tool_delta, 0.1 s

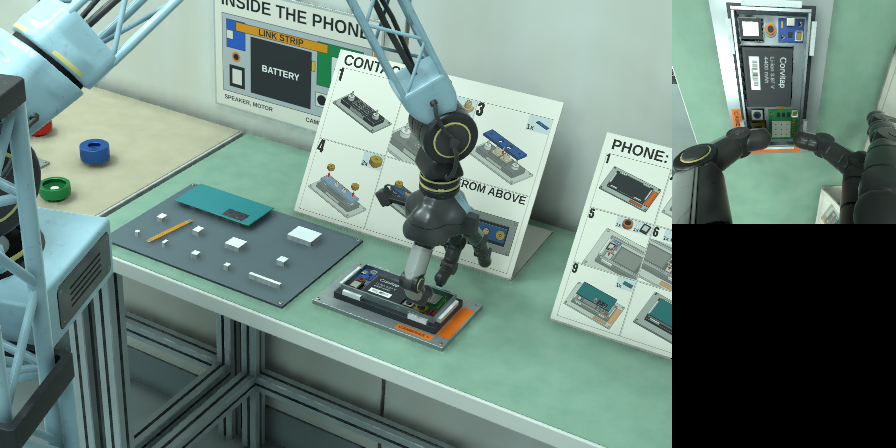R 181 934 1454, 3 100 4, 56 -5 83, 26, tips 0 -28 159, 30 111 167, 0 21 161, -30 111 167. Camera 975, 2 49 87, 100 -3 0

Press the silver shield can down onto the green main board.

R492511492495499523498t500503500i500510492m500500500r500510493
